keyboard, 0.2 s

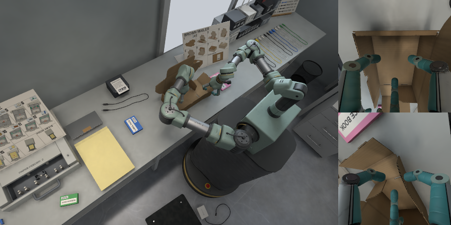R 419 1103 804, -14 98 16, -38 10 -92, 44, tips 0 -30 132, 26 15 133, -26 14 133. L 200 1091 725, 0 100 -1, -93 1 38, 70, tips 0 42 146, 37 -22 146, -38 -21 146. Base. Camera 1190, 11 87 48, 99 -12 0

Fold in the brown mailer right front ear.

R> f8 s1 L> f30 s1 thumb 0 1 0
